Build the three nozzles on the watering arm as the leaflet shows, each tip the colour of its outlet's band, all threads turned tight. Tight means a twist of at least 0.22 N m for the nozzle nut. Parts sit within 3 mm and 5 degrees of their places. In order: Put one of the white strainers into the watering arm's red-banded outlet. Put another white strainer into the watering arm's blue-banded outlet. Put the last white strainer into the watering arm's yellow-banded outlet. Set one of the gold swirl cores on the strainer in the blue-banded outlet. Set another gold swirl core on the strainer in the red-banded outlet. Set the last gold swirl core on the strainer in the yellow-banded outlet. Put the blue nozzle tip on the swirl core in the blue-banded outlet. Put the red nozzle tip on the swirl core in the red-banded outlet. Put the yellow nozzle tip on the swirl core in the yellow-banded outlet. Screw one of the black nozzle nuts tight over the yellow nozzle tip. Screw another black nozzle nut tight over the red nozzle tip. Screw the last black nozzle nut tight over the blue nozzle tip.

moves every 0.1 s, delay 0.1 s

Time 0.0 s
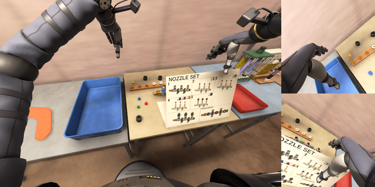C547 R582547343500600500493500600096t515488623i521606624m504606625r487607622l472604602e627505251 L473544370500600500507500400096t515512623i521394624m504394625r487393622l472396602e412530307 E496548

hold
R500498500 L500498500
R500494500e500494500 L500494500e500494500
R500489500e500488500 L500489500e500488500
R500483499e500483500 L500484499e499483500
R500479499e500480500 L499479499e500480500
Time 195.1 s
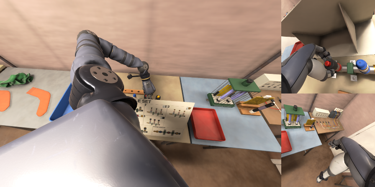C558 R638543221500600500583500556096t515488623i521606624m504606625r487607622l472604602e581502135 L511648342500600500477500597029t515475624i524431625m506432625r490460561l479460554e446558361 E557558

L500500499501551501500
L500500500501552501500
L499500500500552500500r500499498l500499499
L499500500500551500500
L499500500501551501500
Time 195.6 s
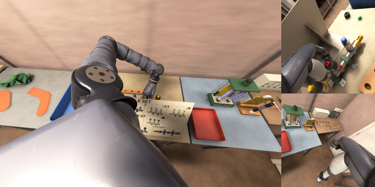C558 R638543221500600500583500556096t515488623i521606624m504606625r487607622l472604602e581502135 L511648342501600499559500581029t515475624i524431625m506432625r490460558l479460552e460563364 E557558

L500500500501551501500r499499499l500499499e525502502
L500500501501551500500
L500500501500550500500
L500500501500550500500r500498499
L500500501500539500500e510495501
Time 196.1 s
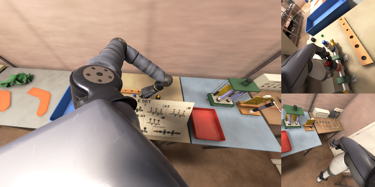C557 R638543221500600500583500556096t515488623i521606624m504606625r487607622l472604602e581502136 L511648342500600500600500499029t515475624i524431625m506432625r490458556l478458551e472565364 E557558

L500500501501519500500
hold
L500499501500500500500
hold
hold
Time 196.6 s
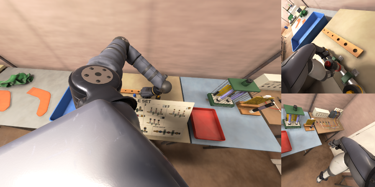C557 R638543221500600500583500556096t515488623i521606624m504606625r487607622l472604602e581502136 L511648342500600500593500463029t514475624i524431625m506432625r490457556l478458551e475564365 E557558

Lt501491498i499504499m500504499
L500499501500498500500t500499500i500499500m500501500
Lt500501500i500498500m500499500
L501500500500495500500t500502500i500497500m500497500
L500500500500478500500t500502500
L500500500500459500500i500499500
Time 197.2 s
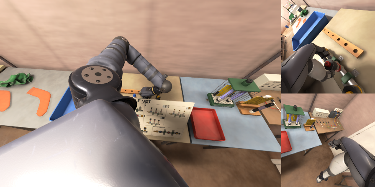C558 R638543221500600500583500556096t515488623i521606624m504606625r487607622l472604602e581502135 L511648342500600500594500466033t514478625i524429625m506430626r490457556l478458551e475564365 E557558

L500500500500450500500t500502500i500501500m500499500
L500500500500449500500t501501500i500501500r500501502l500501501e484496501
L499500500500449500500i500500501r500504503l501503503
L500500500500449499500i500499500r500502506l501502505
L499500500500450499500
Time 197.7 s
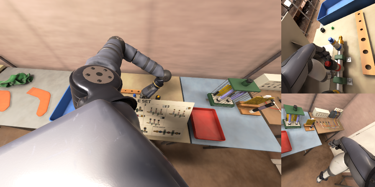C558 R638543221500600500583500556096t515488623i521606624m504606625r487607622l472604602e581502135 L511647342500600501587500550037t515479625i524428625m506428626r490459557l478460552e468563364 E557558

L499500500500450499500m501499500r500501503l500500503
L499500500499449500500r500501503
L499500500499449500500r500500502l500500502e467486495
L500500500500450499500r500500502
L500500499501450499500r500500502l501500502
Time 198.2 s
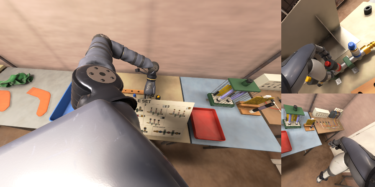C558 R638543221500600500583500556096t515488623i521606624m504606625r487607622l472604602e581502135 L511648342499600500510500600037t515479625i524427625m507427626r490460564l478461557e451559362 E557558

L499500499500449499500r500500502
L499500499500450499500
L499500499500454499500
L499500499501458500500
L499500499500469500500
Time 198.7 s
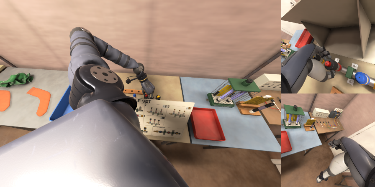C558 R638543221500600500583500556096t515488623i521606624m504606625r487607622l472604602e581502135 L511648342500600500427500568037t515480625i524427625m507427626r490460566l479461559e435550357 E557558

L500499498500485499500
hold
hold
hold
L500501500t500494500i500504501m500506500
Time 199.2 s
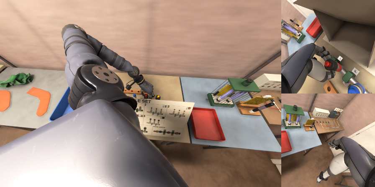C558 R638543221500600500583500556096t515488623i521606624m504606625r487607622l472604602e581502135 L511648342500600500410500544037t515480625i524427625m507427626r490460566l479461559e431547355 E557558

hold
Lt500495500i500505500m500506500
L500500500500504500500t501496499i500502499m500502499
L500501500500518500500t501489497i499505498m499505497r500499498l500500498
L500501500500534500500t501482496i499507498m499507497r500500497
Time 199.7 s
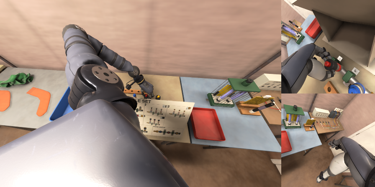C558 R638543221500600500583500556096t515488623i521606624m504606625r487607622l472604602e581502135 L511648342500600501416499554030t516476624i524431625m506431625r490460565l479461559e432549356 E557558

L501500500499544500500t501483495i499508498m500508497r500500497l501500497
L501500500499548500500t500483495i499508498r500500497
L501500499500550500500r500500497l501499498e533516512
L501500499500551500500t500483496r500500497l500500498
L500499499500552501500r500500497l500500498
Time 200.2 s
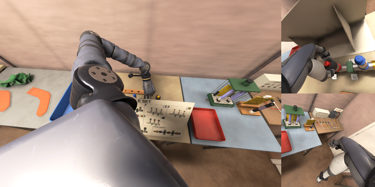C558 R638543221500600500583500556096t515488623i521606624m504606625r487607622l472604602e581502135 L511648342501600500479500598029t516475624i524431625m506432625r490460561l479460555e443556360 E557558

L500499499501552501500
L500500500501551500500r500499497l500499498
L500500500500551500500e535507505
L500500500501551501500
L500500500501551501500t499483495r499499499l500499499
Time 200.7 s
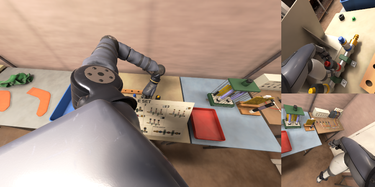C558 R638543221500600500583500556096t515488623i521606624m504606625r487607622l472604602e581502135 L511648342501600499568500574029t516475624i524431625m506432625r491459557l479460552e461562364 E557558

L500500500500551500500t498489497i499506499m500506498l500499499
L500500500500551500500t499488497r499499499
L500500500501551500500t499487497m500507498r500498499l500499499
L500500500501551500500t500486497i499507499e513497501
L500499500500537500500
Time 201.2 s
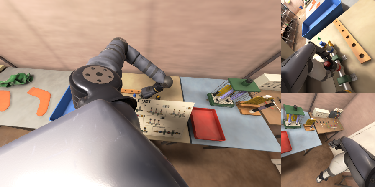C558 R638543221500600500583500556096t515488623i521606624m504606625r487607622l472604602e581502135 L511648342500600500597500478029t514475624i523431625m506431625r490457556l478458551e474564364 E557558

L500499500500517501500t500484496i499508498m500508497
Lt500483496m500509497
L500500500
Lt501484496m500508497
Lt500492498i500503499m500504499
L500499500500499499500t501500500i500499500m500499500
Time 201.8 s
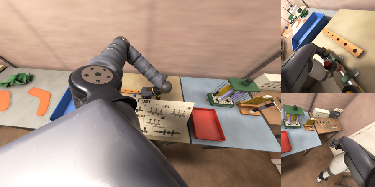C558 R638543221500600500583500556096t515488623i521606624m504606625r487607622l472604602e581502135 L511648342500600500593500463029t514475624i523432625m506431625r490457556l478458551e475564364 E557558

Lt500502500i500498500m500498500
L500499500500499500500t500503500i500497500m500497500
L500500500500486500500t500503500
L500500500500466500500
L500500500500453500500i500499500m500499500r500501502l500501501
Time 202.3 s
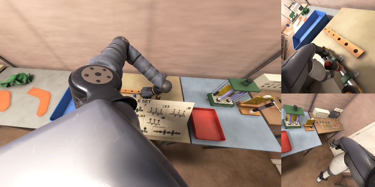C558 R638543221500600500583500556096t515488623i521606624m504606625r487607622l472604602e581502135 L511648342500600500596500472035t514479624i524428625m506428625r490457556l478458551e475564365 E557558

L500500500499449500500t501500500r500502506l501502505
L499500501499449500500r500501504l500502504
L499500501500450500500r500503504l501502506
L499500500500450500500r500502504e474494499
L500500500500450499500l501500504
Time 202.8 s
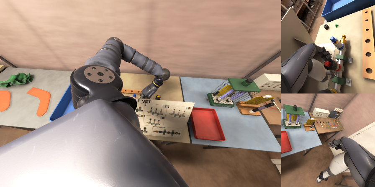C558 R638543221500600500583500556096t515488623i521606624m504606625r487607622l472604602e581502135 L511648342500600500575500566037t515479624i524427625m506427626r490460562l478461557e463563364 E557558

L500500500500449499500r500500502l500500502
L499500500500449500500r500500502
L499500500500450500500r500499501
L500500500500450499500r500499501
L500500499500450499500
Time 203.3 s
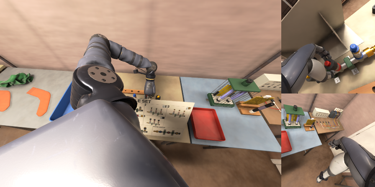C558 R638543221500600500583500556096t515488623i521606624m504606625r487607622l472604602e581502135 L511648342499600500489500599037t515479624i524427625m506427626r490460565l478461560e445558361 E557558

L499500499500450499500
L499500499500452499500
L499500499501456499500
L499500499501463500500
L500499498500478499500
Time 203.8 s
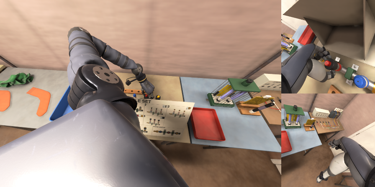C558 R638543221500600500583500556096t515488623i521606624m504606625r487607622l472604602e581502135 L511648342499600500421499561037t515479624i524427625m506427626r490460566l478461560e433550356 E557558

hold
hold
Lt500499500i500501500m500501500
Lt500495500i500505500m500505500
Lm500505500
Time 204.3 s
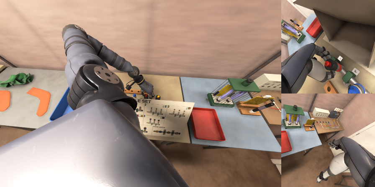C558 R638543221500600500583500556096t515488623i521606624m504606625r487607622l472604602e581502135 L511648342500600500410500544037t515479624i524427625m506427625r490460566l478461560e431548355 E557558

L500501500500501500500t500501500i500505500m500505500
L500501500500504500500t500496499i500501499m500501499
L500501500500518501500t501488498i499504499m500504498r500500498l501499498
L500501500500534501500t501482495i499507498m500506497r500500497
L500500500499544500500t501483496r500500497l501500497e521514510
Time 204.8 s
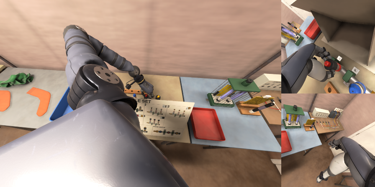C557 R638543221500600500583500556096t515488623i521606624m504606625r487607622l472604602e581502136 L511648342500600501416499554030t515476624i524431625m506431625r490460565l479461559e432549356 E557558

L500500499499549500500t501483496i499509498m500508498r500500497l500500497
L501500499500552500500r500500497
L500500499500553500500r500500497l500500498
L500500499500553500500r500500497l501499498e538514510
L500500500501553500500
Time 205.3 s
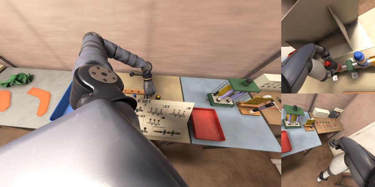C558 R638543221500600500583500556096t515488623i521606624m504606625r487607622l472604602e581502135 L511648342501600500491500600029t515476624i524432625m507432625r490460560l479460555e447558361 E557558

L500500500501554501500i499508498r500499498l500499498
L500500500501553501500
L499500500501553501500
L499500501500553500500t497483496r499499499l500499498
L499500501500542500500t494483496i499510498m500506498e520501501
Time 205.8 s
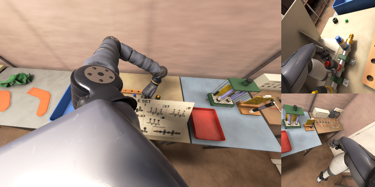C558 R638543221500600500583500556096t515488623i521606624m504606625r487607622l472604602e581502136 L511648342500600500578500563029t519475624i524431625m506433625r491459558l479459552e465564364 E557558

L500500501500521500500
Lt492484496r500499499
hold
Lt491485495r500499499
L499501501501494500500t495492498i500505499m501503499
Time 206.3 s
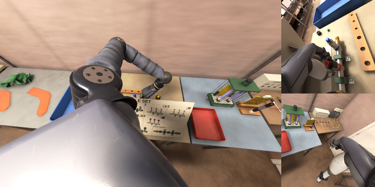C557 R638543221500600500583500556096t515488623i521606624m504606625r487607622l472604602e581502136 L511648342500600500596500529028t520474625i523431626m505433625r490458556l478458551e470564365 E557558

L499501501501484500500t501500500i500500501m500501500r500501500
L499502501500477500500t501501500i500498500m500499500
L500502501500474500500t501502500i500497500m500497500
L500503501500473500500t501503500i500496500m500496500
L500502500500473499500i500498500
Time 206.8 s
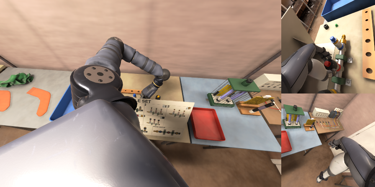C558 R638543221500600500583500556096t515488623i521606624m504606625r487607622l472604602e581502135 L511649342500600501583500555033t520477625i524429626m505430625r490458556l478458551e467564364 E557558

L500501499500474499500
L500501500500474500500t498501500r500500503l500501502
L499501500499480500500t496500500r500501504l501502505
Lt496500500m501500500r500501507l500501504
L500500500500498500500t497500500l501502503
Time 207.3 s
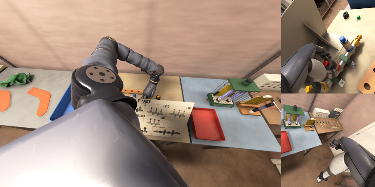C558 R638543221500600500583500556096t515488623i521606624m504606625r487607622l472604602e581502135 L511649342500600500549500587037t518479625i524427626m505427626r490459560l479460554e459563363 E557558

Lt498500500r500500504l501502503
Lr500500502
Lt499491500i500510500m500509500r500500502l500500503
L500501500t500495499i500504499m500503499
L500502500500501500500t501482495i499510497m500509497r500500499l500499500
